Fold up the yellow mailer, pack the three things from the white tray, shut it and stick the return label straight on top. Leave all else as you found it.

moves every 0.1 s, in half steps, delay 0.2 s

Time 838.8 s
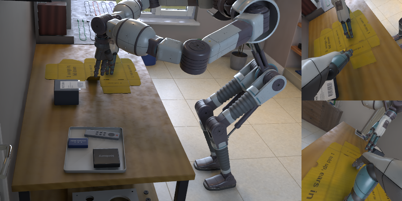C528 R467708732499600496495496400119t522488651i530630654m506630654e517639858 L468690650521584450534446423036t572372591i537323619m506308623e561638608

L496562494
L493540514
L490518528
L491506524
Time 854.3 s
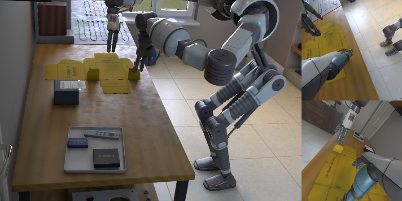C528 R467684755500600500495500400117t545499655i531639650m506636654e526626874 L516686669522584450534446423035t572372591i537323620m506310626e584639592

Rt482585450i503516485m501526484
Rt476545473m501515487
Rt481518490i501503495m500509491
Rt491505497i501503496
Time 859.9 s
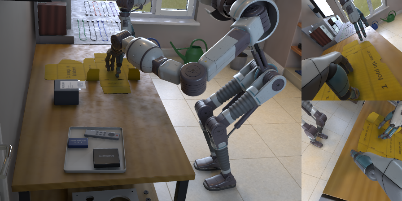C528 R484697812500584554501554416035t572628591i538677620m506689626e544621893 L472711718500600500547500411063t522484653i529401655m506401654e564666619

R496508499 L501534498
Lt499498500
hold
R496504499 Lt499497500
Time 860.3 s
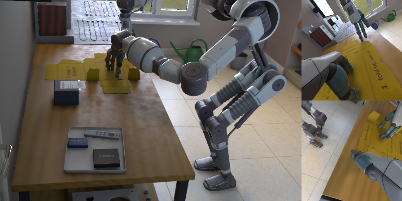C528 R484698812499584554501554416035t572628591i538677620m506690626e545622893 L472711718500600500547500412063t522485653i529401654m506401654e564666619

R499504491
R501504481 Li501500501
R500506477 Lm499500501
R500506477 Lt499496500
hold
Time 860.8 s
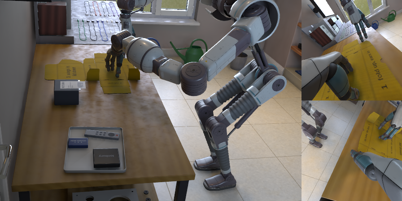C528 R485698809499585553501553415034t572628591i538677620m506688628e543622892 L472711718500600500547500412063t522485653i530401655m506401654e564666619

R499508491 L502534501
Lt499495500i502499500
Rm501506493 Lm500499500
Rm501507492
R498502495m501508491 Lt499494500
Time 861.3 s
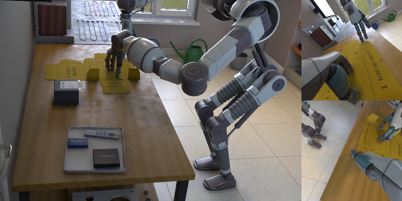C528 R485698807499585552500552415032t572628591i538677620m506683632e543622892 L472711718500600500547500412063t521485653i530401655m505401655e564666619

R498496493m501511488
R497488490m501512487
R497480490m502512486
R499472487m502511487 Lt499493500
R500468483m502510488 Li500499501
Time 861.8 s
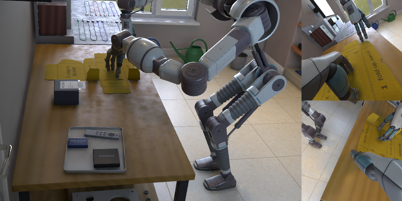C528 R485696807500584555500555416032t572628591i538677620m505685632e542622891 L472711718500600500547500412063t521485653i531401654m506401654e564666619

R499468480m502512485
R498470482 Lt499492500
R499472480m503513483 Lm501499500
R499474478m503513482
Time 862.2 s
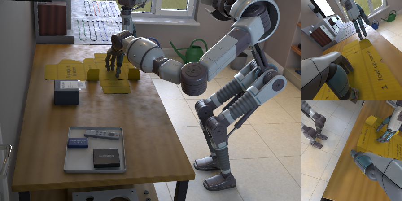C528 R486690806500583555500555417032t572628591i538677620m505684633e541620890 L472711718500600500547500412063t521484653i530401655m506401655e564666619

R497484484m502510485
Lm500501500
Rm500506490 L500534500i500501500
Rm499504492
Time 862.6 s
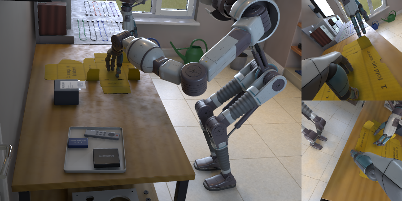C528 R486685802499584555501555416038t572628591i538677620m508695619e540619889 L472711718500600500547500412063t521483653i530400655m506400655e564666619

Rm499503494
Rm499502495 Lt500492500i500501500
R494504500m499501496 Lm499500500
R492506499m499501496
